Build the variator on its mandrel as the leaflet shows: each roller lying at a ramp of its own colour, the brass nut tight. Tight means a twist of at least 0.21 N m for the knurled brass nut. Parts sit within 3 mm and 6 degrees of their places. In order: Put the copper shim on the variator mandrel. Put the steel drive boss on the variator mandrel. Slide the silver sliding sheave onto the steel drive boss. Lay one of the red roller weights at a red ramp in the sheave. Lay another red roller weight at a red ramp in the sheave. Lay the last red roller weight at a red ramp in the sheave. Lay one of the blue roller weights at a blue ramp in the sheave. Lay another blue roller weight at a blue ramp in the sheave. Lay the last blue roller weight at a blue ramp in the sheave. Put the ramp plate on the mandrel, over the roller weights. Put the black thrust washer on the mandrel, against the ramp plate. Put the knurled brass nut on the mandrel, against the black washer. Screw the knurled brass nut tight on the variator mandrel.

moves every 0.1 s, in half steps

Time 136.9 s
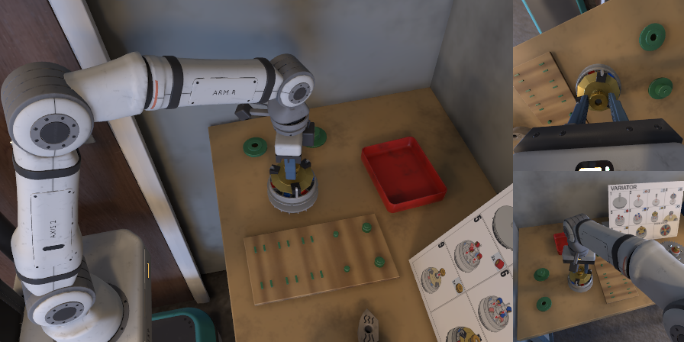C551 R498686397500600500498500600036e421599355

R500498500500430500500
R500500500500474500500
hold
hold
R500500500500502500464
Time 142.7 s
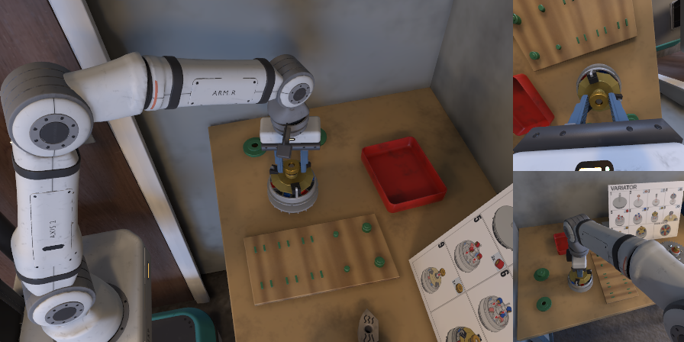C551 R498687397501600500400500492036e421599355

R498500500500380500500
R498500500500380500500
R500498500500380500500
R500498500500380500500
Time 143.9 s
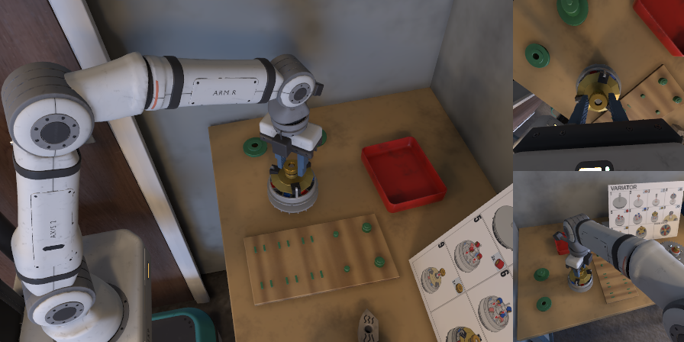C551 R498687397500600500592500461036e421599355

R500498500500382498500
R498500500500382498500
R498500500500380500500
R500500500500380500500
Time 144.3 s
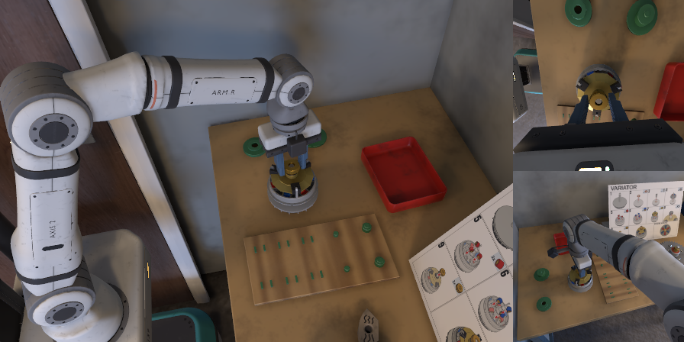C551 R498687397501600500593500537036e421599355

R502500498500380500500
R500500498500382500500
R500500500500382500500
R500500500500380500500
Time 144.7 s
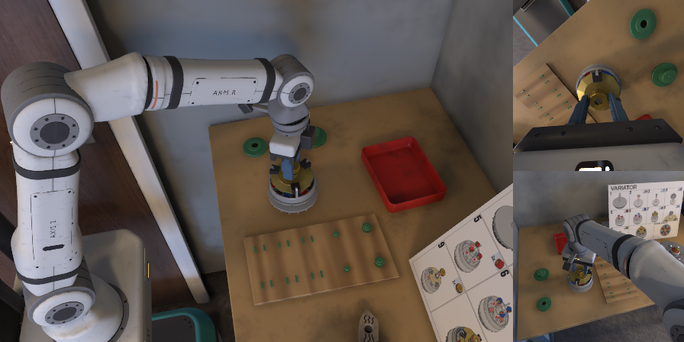C551 R498687397500600500520500598036e421599355

R500498500500406500500
R500498500500454500500
hold
hold
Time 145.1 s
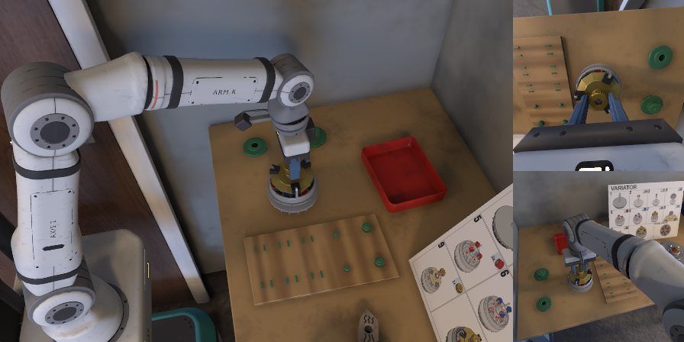C551 R498686397500600499478501597036e421599355

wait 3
R498502500
hold
R500500500
hold
hold
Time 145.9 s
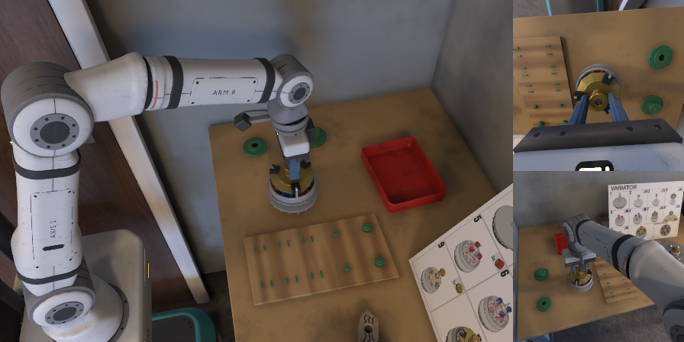C551 R498687397500600499478501597036e421599355

R500500500500500500464
hold
hold
hold
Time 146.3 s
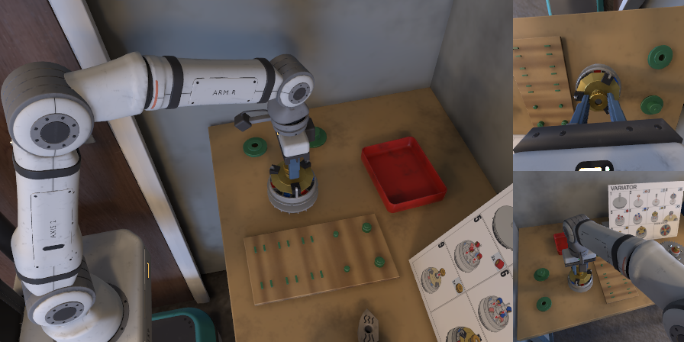C551 R498687397500600499478501597031e421599355

hold
hold
R500500498500526500500
R500500498500572500500
R500500498500606500500
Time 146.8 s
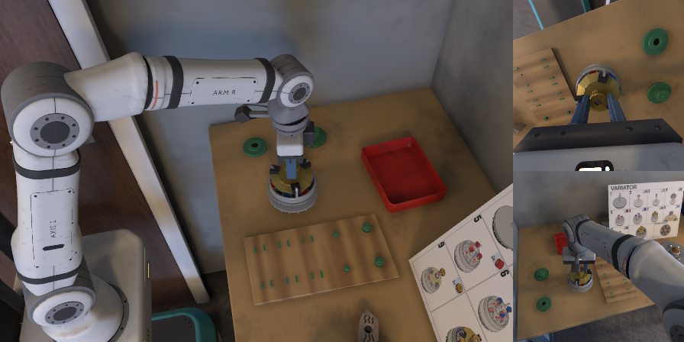C551 R498687397500600500512500599031e421599355

R500500498500618500500
R500500498500620500500
R500500498500622500500
R500500498500622500500
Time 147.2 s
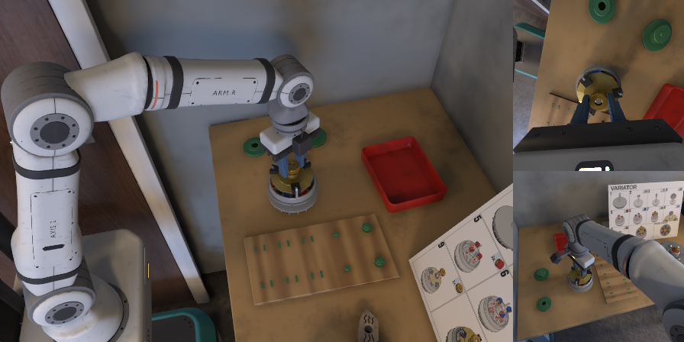C551 R498687397500600500585500553031e421599355

R500500498500620500500
R500500498500620500500
R500500498500620500500
R500500498500620500500
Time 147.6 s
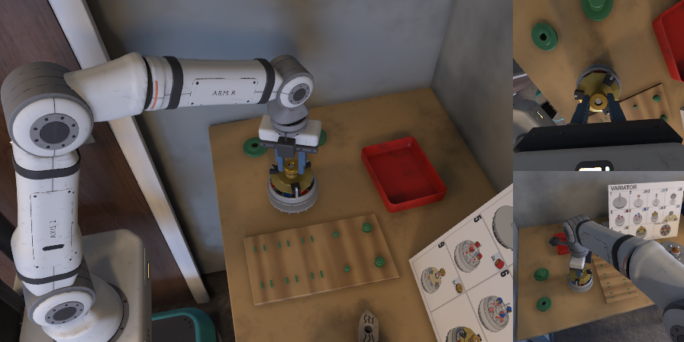C551 R498687397500600500595500469031e421599355

R500500498500620500500
R500500498500620500500
R500500498500620500500
R500500498500620500500
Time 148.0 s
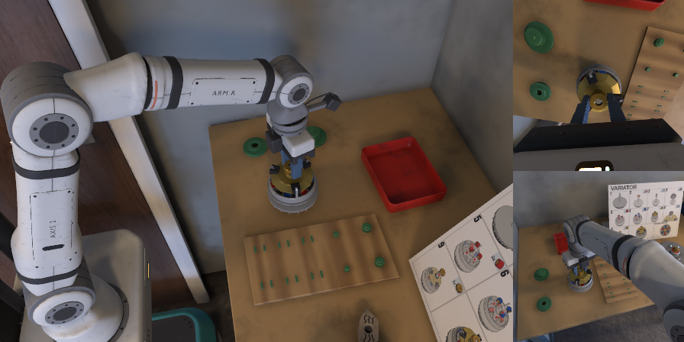C551 R498687397501600500546500411031e421599355

R500500498500620500500
R500500498500620500500
R500500498500622500500
R500500498500622500500
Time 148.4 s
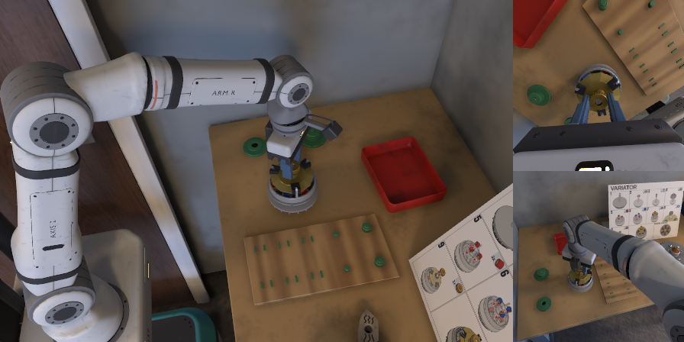C551 R498687397501600500450500413031e421599355

R500500498500620500500
R500500498500620500500
R500500498500620500500
R500500498500620500500
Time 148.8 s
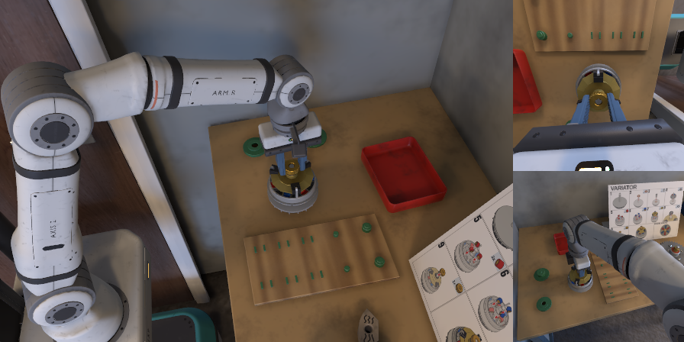C551 R498687397501600499401501484031e421599355

R500500498500620500500
R500500498500620500500
R500500498500620500500
R500500498500594500500
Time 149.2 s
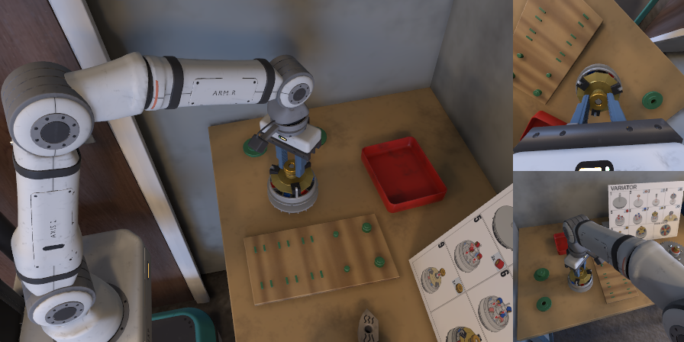C551 R498687397500600499424501564031e421599355

R500500498500548500500
hold
hold
R500500498500500500514
R500500498500500500505
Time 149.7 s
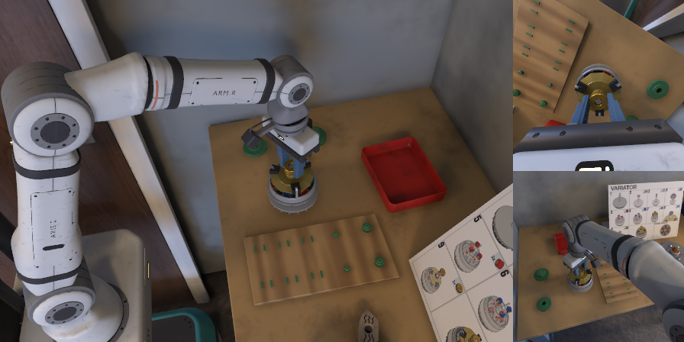C551 R498687397500600499432501573031e421599355

hold
hold
R500498502500492500500
R500498502500456500500
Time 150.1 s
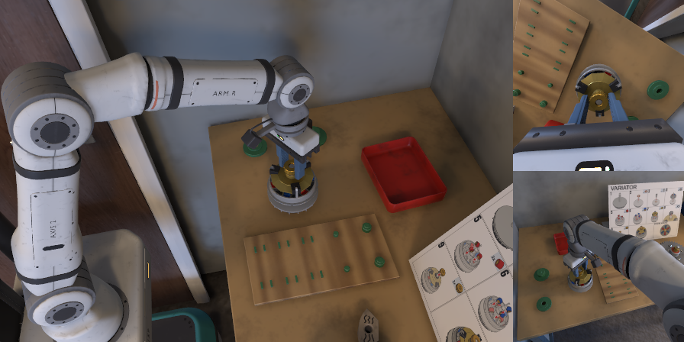C551 R498687397500600499431501573036e421599355

R500500500500416500500
R500500500500398500500
R500500500500396500500
R500500500500394500500
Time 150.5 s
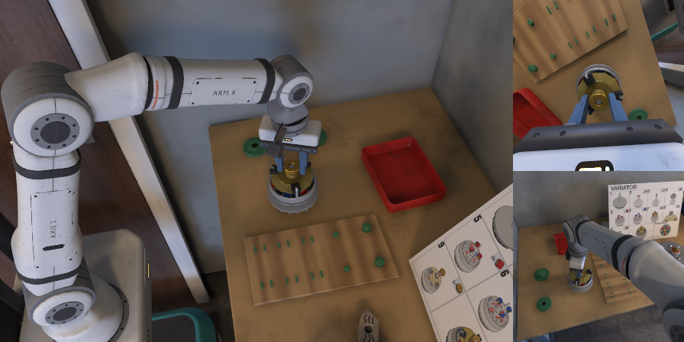C551 R498687397501600499401501512036e421599355

R500500500500394500500
R500500500500394500500
R498500500500394500500
R498498498500394502500
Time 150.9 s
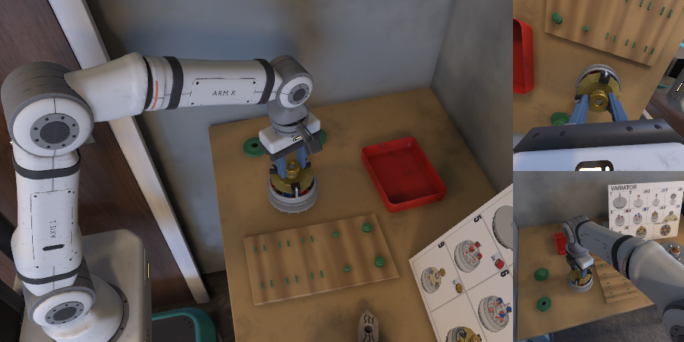C551 R498687397501600499422500438036e421599355

R500498500500394502500
R502500500500394500500
R500500500500394500500
R498500500500394500500
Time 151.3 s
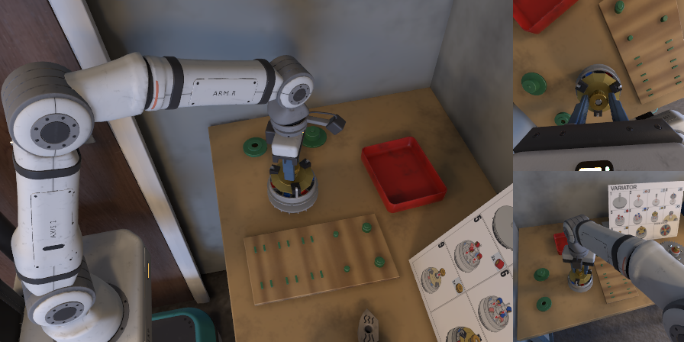C551 R498687397500600499489500401036e421599355

R500500500500396500500
R500500500500396500500
R500498500500402500500
R500500500500438500500
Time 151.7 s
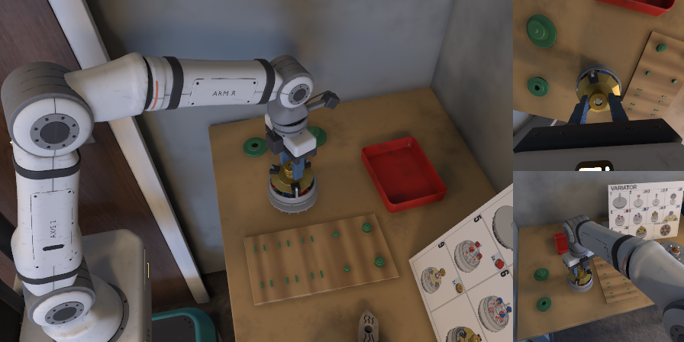C551 R498687397500600500560499420036e421599355

R500500500500476500500
hold
hold
R500500500500502500464
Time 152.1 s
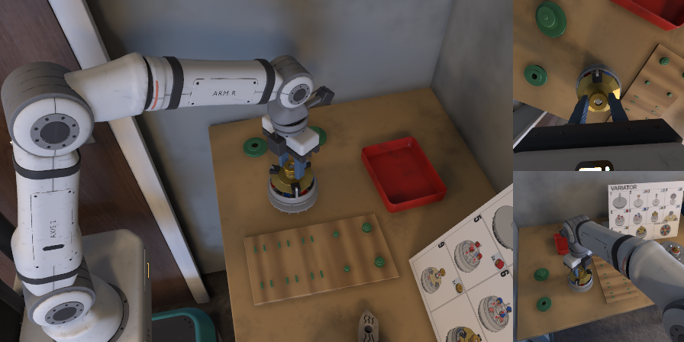C551 R498687397500600500569499427036e421599355

hold
R500498500500500500500
hold
hold
hold
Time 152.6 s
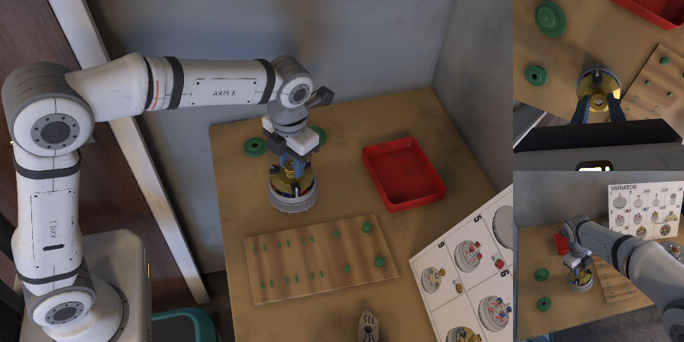C551 R498687397500600500568500427031e421599355

R500498498500508500500
R500498498500542500500
R500498498500580500500
R500498498500600500500
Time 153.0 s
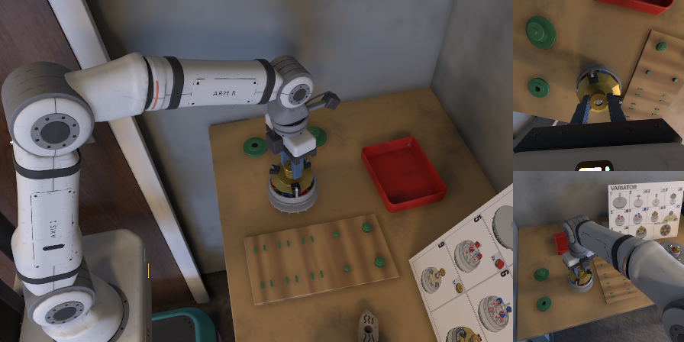C551 R498687397500600500552500414031e421599355

R500498498500606500500
R500498498500606500500
R500498498500606500500
R500498498500606500500
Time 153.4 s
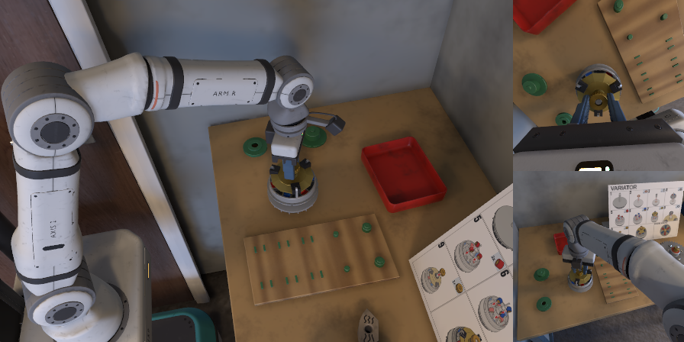C551 R498687397500600500478500403031e421599355

R500498498500604500500
R500498498500604500500
R500498498500606500500
R500498498500606500500
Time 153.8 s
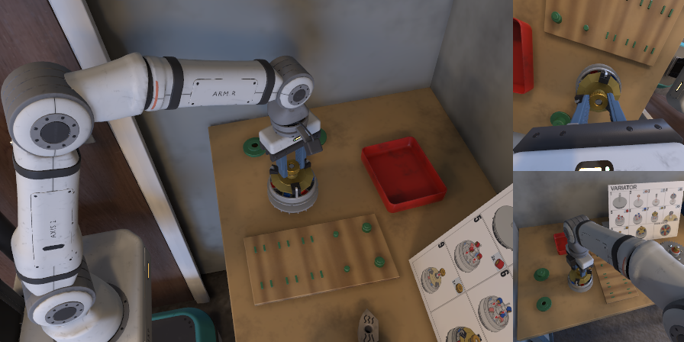C551 R498687397500600500411500454031e421599355

R500498498500604500500
R500498498500606500500
R500500500500598500500
R500500502500562500500
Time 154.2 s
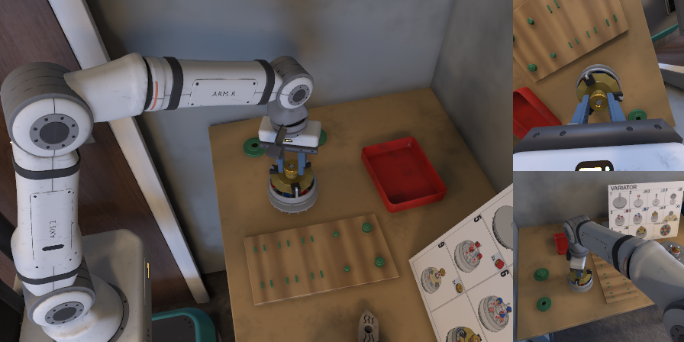C551 R498687397501600500404501527031e421599355

hold
R500500500500506500500
hold
R500500500500502500515
R500500500500502500511
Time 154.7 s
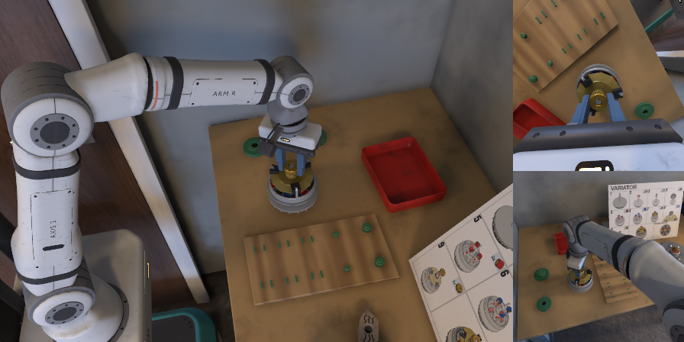C551 R498687397500600500407501537031e421599355

hold
hold
hold
hold
R500496500
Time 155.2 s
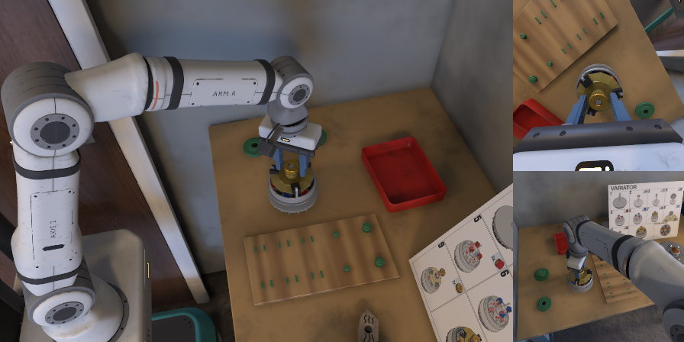C551 R498687397500600500407501537042e421599355

R500476500
R498454498
R484440491
R471440483
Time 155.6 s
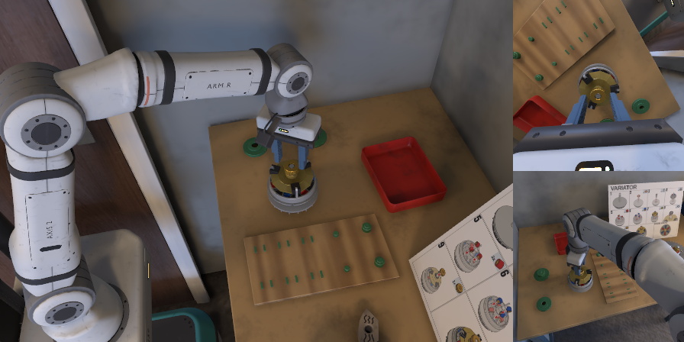C551 R497679397501600500407501537042e418598353

R469446481
R473456485
R486474492
R494490498
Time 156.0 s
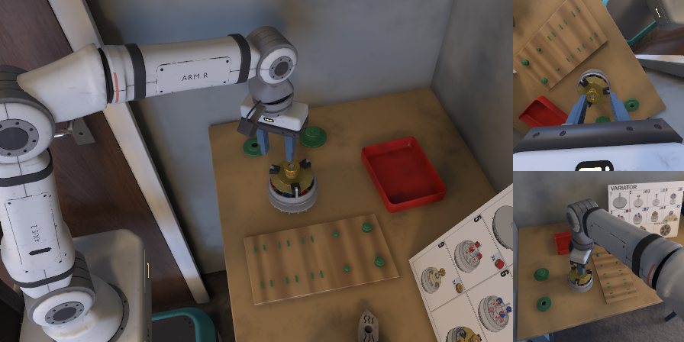C551 R491670393501600500407501537042e411595349

hold
hold
hold
hold
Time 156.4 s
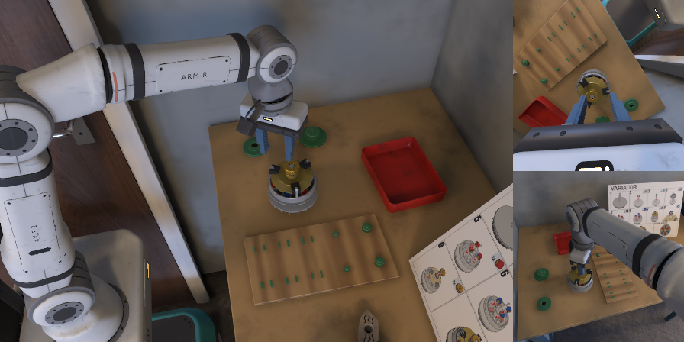C551 R491670394501600500407501537042e411595349

hold
hold
hold
hold
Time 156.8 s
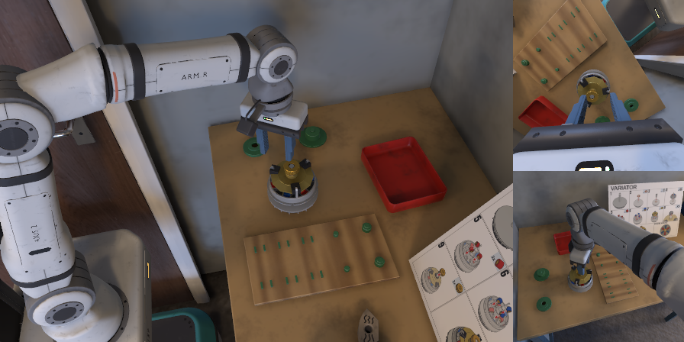C551 R491670394500600500407501537042e411595349

done
